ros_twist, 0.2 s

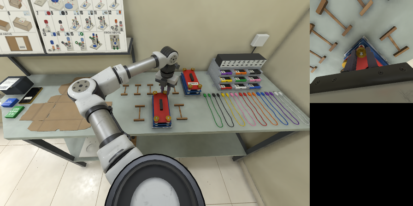R 738 -60 85, 0 0 -100, -49 -87 0, 25. Base. Head 0 50. Camera 247 0 567, 64 0 -77, 0 -100 0

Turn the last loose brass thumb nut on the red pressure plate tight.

twist: {linear: {x: 0.000, y: 0.000, z: 0.000}, angular: {x: 0.00, y: 0.00, z: 0.00}}
gripper: {position: 0.035}
cmd_vel: {linear: {x: 0.000, y: 0.000}, angular: {z: 0.00}}
head: {pan: 0.00, tilt: 0.00}
